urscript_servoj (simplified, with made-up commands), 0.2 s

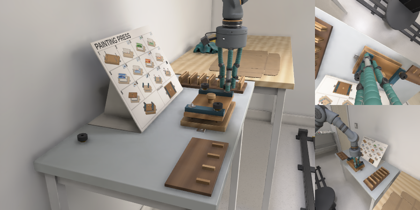R joints 11 30 41 95 -13 51 56, 522 -291 84, 0 0 -100, -94 34 0, 27. Torso joints 732. Base. Camera 386 721 416, 34 -86 -37, -93 -36 -2
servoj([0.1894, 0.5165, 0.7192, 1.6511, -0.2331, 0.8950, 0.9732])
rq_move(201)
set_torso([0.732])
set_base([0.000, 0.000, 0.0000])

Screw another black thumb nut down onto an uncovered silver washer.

servoj([0.1177, 0.6096, 0.7356, 1.6211, -0.2398, 0.9111, 1.4634])
rq_move(221)
set_base([0.000, 0.000, -0.0001])
